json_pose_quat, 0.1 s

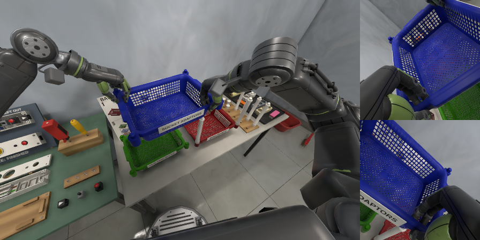R 405 -170 417, 10 -2 -99, 94 34 9, 9, tips 15 34 124, 24 58 125, 5 58 125, -10 42 56, -22 42 51. L 494 137 419, 9 -3 -100, -34 94 -6, 9, tips 15 -33 125, 25 -57 126, 6 -58 125, -10 -43 56, -22 -42 51. Base. Head -10 47. Camera 103 -15 693, 67 -12 -73, -17 -98 0
{"right": {"position": [0.405, -0.170, 0.417], "rotation": [0.049, 0.573, 0.818, 0.020], "gripper": 0.009, "thumb": [0.015, 0.034, 0.124], "index": [0.024, 0.058, 0.125], "middle": [0.005, 0.058, 0.125], "ring": [-0.010, 0.042, 0.056], "little": [-0.022, 0.042, 0.051]}, "left": {"position": [0.494, 0.137, 0.419], "rotation": [0.041, -0.175, 0.983, -0.022], "gripper": 0.009, "thumb": [0.015, -0.033, 0.125], "index": [0.025, -0.057, 0.126], "middle": [0.006, -0.058, 0.125], "ring": [-0.010, -0.043, 0.056], "little": [-0.022, -0.042, 0.051]}, "base": [0.000, 0.000, 0.000], "head": [-0.175, 0.820]}

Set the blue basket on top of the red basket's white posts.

{"right": {"position": [0.402, -0.182, 0.418], "rotation": [0.050, 0.573, 0.818, 0.019], "gripper": 0.000, "thumb": [0.018, 0.059, 0.113], "index": [0.020, 0.043, 0.119], "middle": [0.005, 0.047, 0.119], "ring": [-0.010, 0.042, 0.057], "little": [-0.021, 0.042, 0.051]}, "left": {"position": [0.491, 0.126, 0.420], "rotation": [0.044, -0.175, 0.983, -0.023], "gripper": 0.000, "thumb": [0.018, -0.062, 0.112], "index": [0.021, -0.041, 0.119], "middle": [0.005, -0.045, 0.119], "little": [-0.021, -0.041, 0.051]}}
